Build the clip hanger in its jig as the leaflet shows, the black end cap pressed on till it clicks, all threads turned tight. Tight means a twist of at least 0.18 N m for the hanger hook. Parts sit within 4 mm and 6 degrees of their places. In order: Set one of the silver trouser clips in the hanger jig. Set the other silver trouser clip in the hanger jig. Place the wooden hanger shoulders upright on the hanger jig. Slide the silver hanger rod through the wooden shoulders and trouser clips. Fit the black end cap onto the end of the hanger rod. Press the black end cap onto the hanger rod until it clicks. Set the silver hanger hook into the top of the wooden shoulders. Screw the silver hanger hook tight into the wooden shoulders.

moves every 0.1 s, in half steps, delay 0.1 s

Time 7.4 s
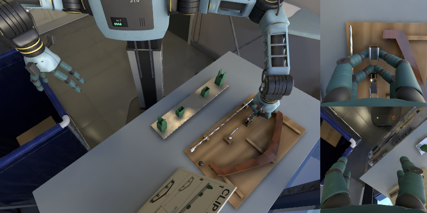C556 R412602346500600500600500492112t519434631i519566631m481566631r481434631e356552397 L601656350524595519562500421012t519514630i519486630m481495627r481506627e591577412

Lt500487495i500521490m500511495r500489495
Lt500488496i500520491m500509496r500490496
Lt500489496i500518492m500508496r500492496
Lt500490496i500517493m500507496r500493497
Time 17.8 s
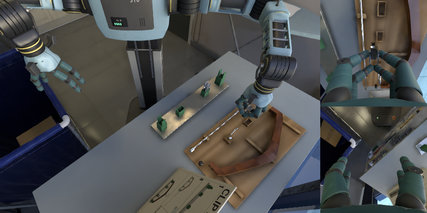C556 R412602346500600500600500492112t519434631i519566631m481566631r481434631e356552397 L573639340500600499563499422013t519515631i519485631m481493628r481507628e591576414

L375494526500498502500t500496499i500507498m500497501r500502501
L375494526500498502500
L375494526t500495498i500509497m500501500r500499500
L375496526
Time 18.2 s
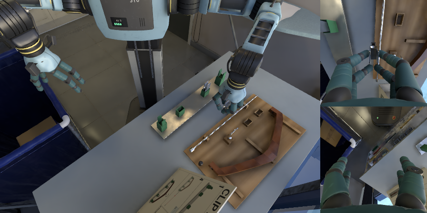C556 R412602346500600500600500492112t519434631i519566631m481566631r481434631e356552397 L554638343501600499564499423014t519515631i519485631m481491628r481509629e590576411

L375496524502498502500i500508497m500501500r500499500e479496436
L377496524t500496499m500499500r500501500e472494429
L377496524500498502500m500499500r500501500e465494424
L379498524500498502500t500495499e459498423
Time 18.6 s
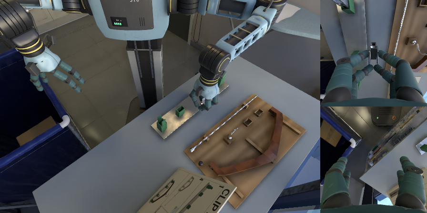C556 R412602346500600500600500492112t519434631i519566631m481566631r481434631e356551397 L530637348500600499565499424014t519515631i519485631m481492628r481508628e585576398

L397506523e460500431
L429522518
L460526512
L483518506t500496498i500507497m500499500r500501500
